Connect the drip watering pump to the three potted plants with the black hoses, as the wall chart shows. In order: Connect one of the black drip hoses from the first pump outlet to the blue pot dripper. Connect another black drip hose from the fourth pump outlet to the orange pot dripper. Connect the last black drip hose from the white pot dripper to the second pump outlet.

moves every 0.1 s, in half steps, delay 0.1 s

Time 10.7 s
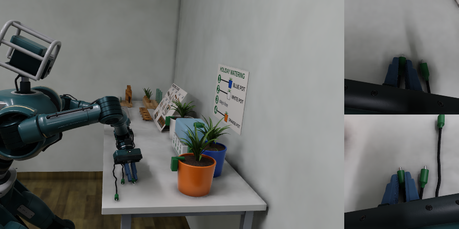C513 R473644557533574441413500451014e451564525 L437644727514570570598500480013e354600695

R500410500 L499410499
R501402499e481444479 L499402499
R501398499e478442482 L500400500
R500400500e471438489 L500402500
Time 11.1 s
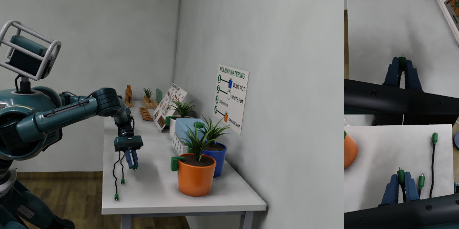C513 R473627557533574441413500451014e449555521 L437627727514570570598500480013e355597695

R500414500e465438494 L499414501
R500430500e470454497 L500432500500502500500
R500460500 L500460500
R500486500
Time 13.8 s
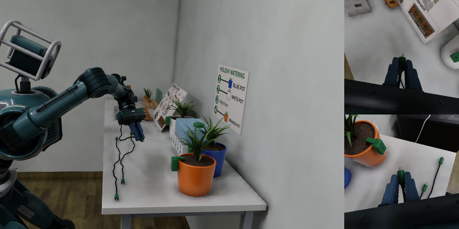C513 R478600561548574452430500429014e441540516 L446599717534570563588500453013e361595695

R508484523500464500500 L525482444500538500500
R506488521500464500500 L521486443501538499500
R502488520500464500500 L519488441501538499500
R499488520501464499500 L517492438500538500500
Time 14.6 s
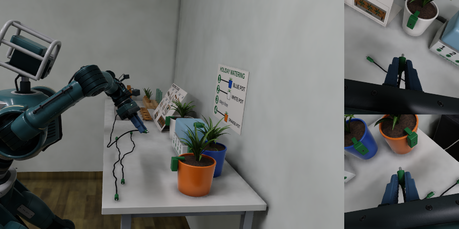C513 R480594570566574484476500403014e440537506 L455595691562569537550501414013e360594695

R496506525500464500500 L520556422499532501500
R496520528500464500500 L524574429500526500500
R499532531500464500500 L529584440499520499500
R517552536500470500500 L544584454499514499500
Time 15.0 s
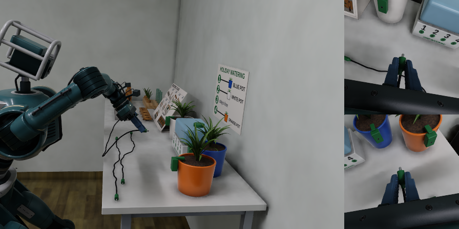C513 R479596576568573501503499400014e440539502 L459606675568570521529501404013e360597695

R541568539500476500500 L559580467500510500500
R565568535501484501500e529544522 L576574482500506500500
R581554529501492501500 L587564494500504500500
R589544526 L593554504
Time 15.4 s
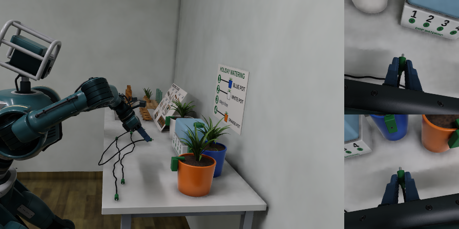C513 R487609583566574513521499402014e446547504 L471623667570570515521501402013e368607692

R592540524 L593548510
R584534521 L584540512499500499500
R569524516 L570530511
R541512509 L541516509
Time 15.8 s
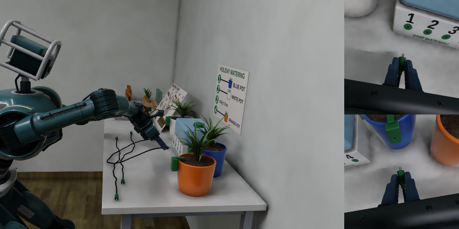C513 R505617588565574514522499402014e451557510 L490634668570570514519500402013e383615685

L514504503
hold
hold
hold
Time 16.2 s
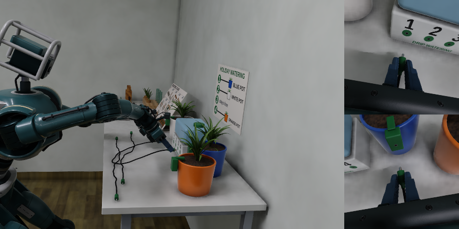C513 R510619590566574514522499402014e452559512 L495636669570570514519500402013e387616682

hold
R500500500 L499498501
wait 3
R527500508 L527500505
R552500515e502514531 L552500509501502501500
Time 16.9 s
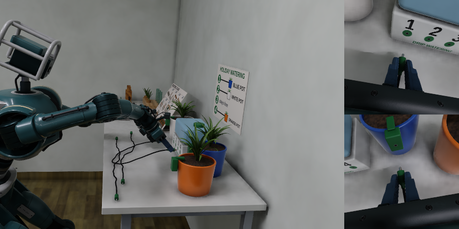C513 R511619590566574514522499402014e452559512 L496636670570570514519500402013e386616683

R555502515 L558502510
R542498510 L542500507
R524498505 L522500504
L510500502
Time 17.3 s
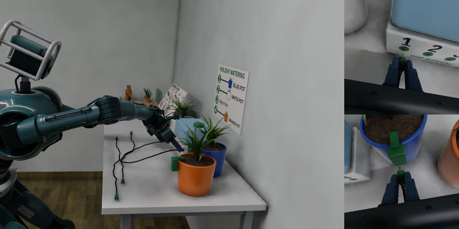C513 R521619592566574514522499402014e452563518 L506636671570570514518501402013e395615678

hold
hold
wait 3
L499502501
hold
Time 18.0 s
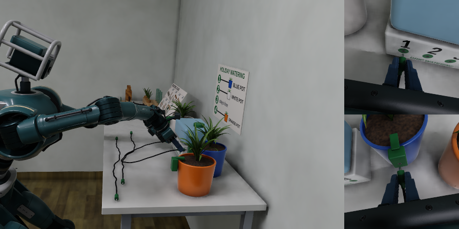C513 R522619592566574514522499402014e452563519 L507636671570570514519501402013e396615677

hold
hold
R507500502 L506500500
R514500503499502499500 L511500500499502499500
R514500503 L515500502
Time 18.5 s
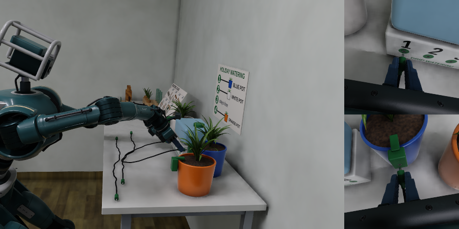C513 R523619593566574514522499402014e452564519 L507636672570570514518501402013e396615677

R514500503 L515498502
R514500503 L515498502
R517500504 L517500504
R518500505 L518500502
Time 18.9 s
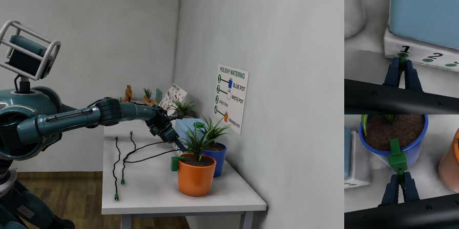C513 R524619593566574513521498402014e452565521 L509636672570570513518501402013e398615676

R520500504 L518500502
hold
R516502499
hold
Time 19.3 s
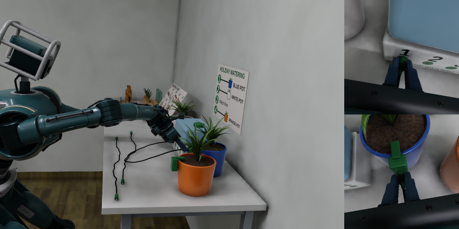C513 R526619594566574513521499402013e453566522 L511636672570571513518501402013e400614675

hold
R504500499 L503500500
R497500500 L497500500
L496500498
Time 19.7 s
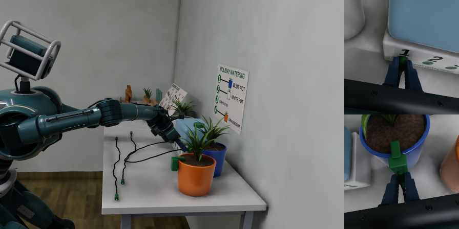C513 R526619594566574513521499402013e452566522 L511636672570570513518501402013e400614675

R497500500500500500500
hold
hold
R497500500500500500517 L497500500500500500517
hold
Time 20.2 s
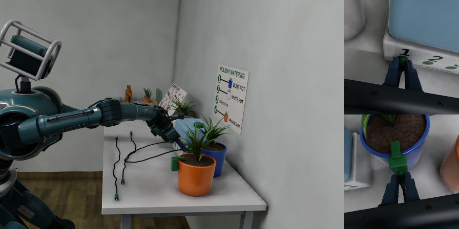C513 R526619594567573513521499402013e453566522 L511636672571569513518501402013e399615676

hold
hold
hold
hold
R472472493 L472472496500498500500
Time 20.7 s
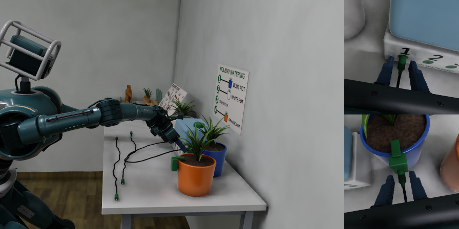C513 R525619594566573513521499402030e452566522 L510636672571569513518501402030e399615676

R444446486500504500500 L441446495501496501500
R418440475500518500500e480434472 L418432508501484501500
R404462466500534503507e477436486 L410438526500470500507e449474542
R396488457499550501500e476448503 L406448548500454500500
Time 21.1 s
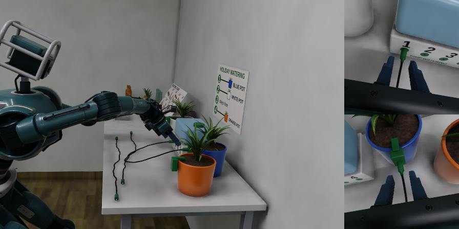C513 R515610591567573510516499401030e450557517 L500627672570569517523501403030e392613681

R393508452499560501500e478464520 L404458564500444503500
R393526449499566501500e483480532 L405474574500436503500
R395536450500568503500e487492536 L403488578499432501500
R396544452501568501500e491502541 L403504578500430500500
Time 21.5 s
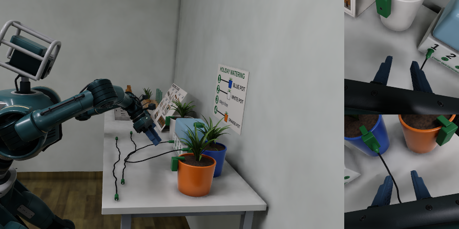C513 R493611581565574483476499403037e446549519 L480618685559569542558501418037e383608687

R397552453499568501500e497512541 L402522577501430501500e464490514
R399560455499566501500e501524540 L406540572500434503500e463484515
R401564458499562501500e506530533 L409554567500438503500e461480517
R412562464499554501500e507532526 L420558557500444500500e468490510
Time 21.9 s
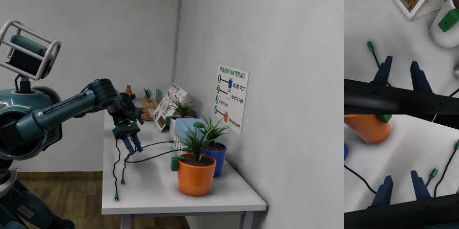C513 R471621572550574456434500425037e445550527 L460622701532569565589500455037e375605691

R428554471499544501500 L437550544500456500500e477500505
R457534483499526501500 L464532525501474501500
R483512494500510503500
hold
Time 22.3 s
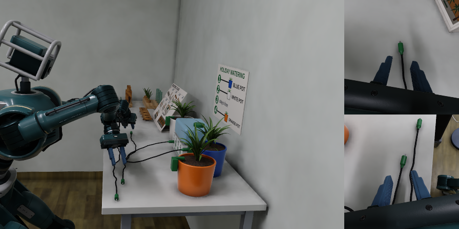C513 R457632566535574442414500449037e446556531 L447632710511569572599500485037e369605692

hold
R501500501500500500500
hold
R500500500
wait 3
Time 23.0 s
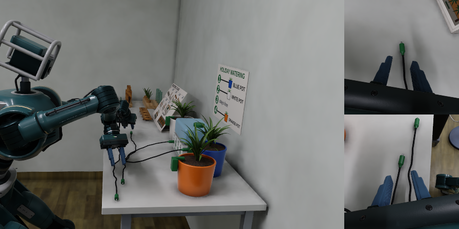C513 R456632566533574442413499450037e446556531 L447632710510569572599500486037e370605692

R514516477500502500500 L506514527499506499500
R527532453501504499500 L511530553499510499500
R532544443 L510542564500512500500
R529546449500504500500 L509544557500510500500
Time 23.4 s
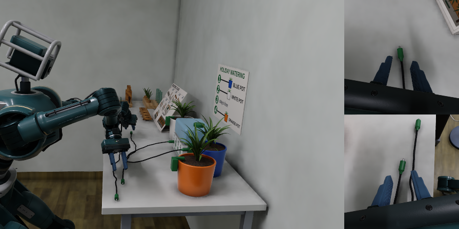C513 R460636559533574442413500451037e448558527 L448636717514569571598500481037e367604693

R520542465 L508542541500506500500
R511534479 L506534524
R503520492 L502520509500502500500
R502510496
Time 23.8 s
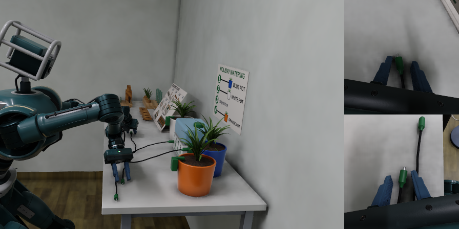C513 R463643553532574441412500453037e451562522 L449644725516569570597500477037e366605693

hold
hold
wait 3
L501502499
hold
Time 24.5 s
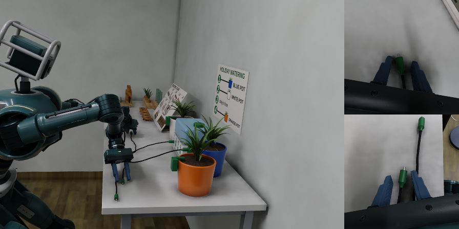C513 R463643553531574441412499453037e451562522 L449644725517569570597500477037e365605693

hold
hold
R502506496501500499491 L501500499499500499491
R502504496501500499463e497492500 L500498497499500499462
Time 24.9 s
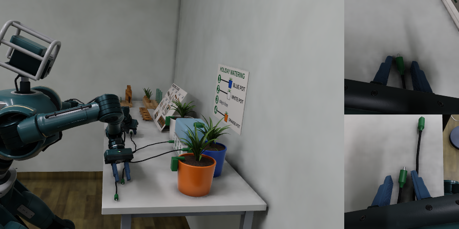C513 R463643553531574441412499453037e451562522 L449644725517569570597500477037e365605693

hold
hold
R503504500
R503498500 L501496501
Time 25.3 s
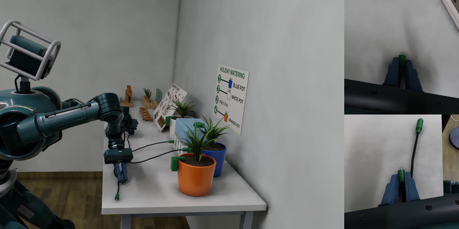C513 R463643552531574440412499453014e451561522 L449644724517569570597500477013e365605693

R503474500 L501470501
R501442501 L500438500
R500416500 L499416499
R500408500 L500408500
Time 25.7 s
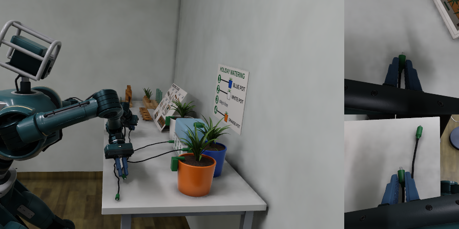C513 R464635553532575441412500453014e450558520 L449635724517569570597500477013e365604693

R500406500e475444482 L500406500
R499406499e461428490 L500406500
R499406499e456428491 L500408500500502500500
R500408500e452432495 L500410500
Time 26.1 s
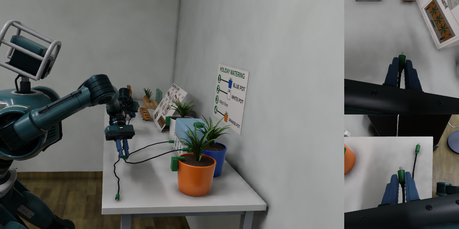C513 R464615552532575441412500453014e444545516 L449615724517569570597500477013e368599694

R500418500e459448494 L500420500
R500434500e471466492 L499434501e518476499
R501464499 L500462500e508482500
R501488499
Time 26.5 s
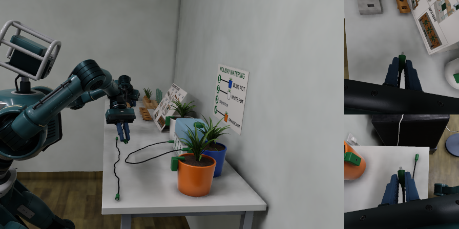C513 R464599553531575441412500453014e436534515 L449599725517569570597500477013e372595693

L501502501
hold
R500500500500498500500
hold
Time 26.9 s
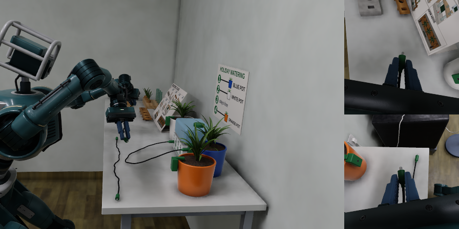C513 R464598552531575441412500453014e435534514 L449599725517569570597500477013e373594693

hold
L499500501
hold
hold
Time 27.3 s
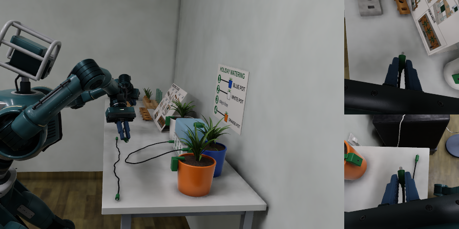C513 R464598552532575442412500452014e435533514 L449599725517569570597500477013e373594693

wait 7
R506498497499490499500 L507496475500512500500
R513494496499480499500 L515492448500526500500
R517492495499472501500 L520488430501534501500
R519492497499470501500 L523488422501538501500
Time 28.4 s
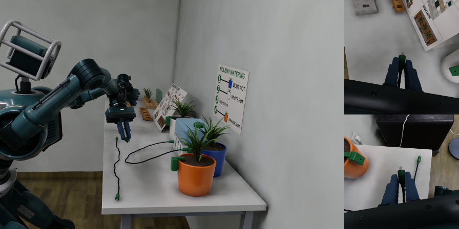C513 R465598552536574443416500446014e435533512 L451598720523569568595500468013e372594694

R520494495500468500500 L525490415500538500500
R519492494500468500500 L523492413500538500500
R519492494500468500500e496494466 L523492413500538500500
R520494495499468501500e494494467 L524492410500538500500
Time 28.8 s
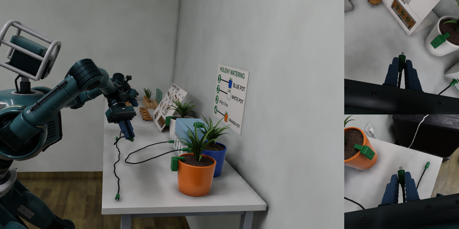C513 R469596551548574453430499428014e435533506 L456596702541569560582501443013e372594694

R520494495499468501500 L524492408500538500500
R520496495500470500500 L525494406500538500500
R520496495499470499500 L524498405500538500500
R520496495499468499500 L524502402500538500500
